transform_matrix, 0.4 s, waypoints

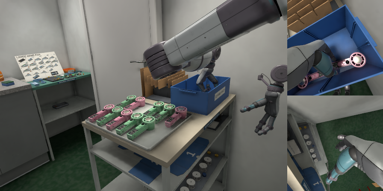R 302 -120 789, 39 72 -57, -41 -42 -81, 119, tips 21 -14 152, 30 130 154, 6 130 155. L 542 -145 866, -47 -23 -85, -81 -26 52, 18, tips 21 -32 153, 23 -85 155, 9 -55 88. Base. Camera -59 763 1237, 78 -54 -33, -58 -81 -7
right matrix: 0.825 -0.412 0.387 0.302 -0.549 -0.422 0.721 -0.120 -0.134 -0.807 -0.575 0.789; gripper: 0.119; thumb: 0.021 -0.014 0.152; index: 0.030 0.130 0.154; middle: 0.006 0.130 0.155
left matrix: 0.342 -0.815 -0.468 0.542 -0.937 -0.261 -0.231 -0.145 0.066 0.518 -0.853 0.866; gripper: 0.018; thumb: 0.021 -0.032 0.153; index: 0.023 -0.085 0.155; middle: 0.009 -0.055 0.088
base: 0.000 0.000 0.000

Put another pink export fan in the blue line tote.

right matrix: 0.825 -0.412 0.387 0.302 -0.549 -0.423 0.721 -0.120 -0.134 -0.807 -0.575 0.789
left matrix: 0.335 -0.804 -0.491 0.529 -0.940 -0.250 -0.232 -0.140 0.064 0.540 -0.840 0.866; index: 0.022 -0.085 0.155; middle: 0.009 -0.055 0.092
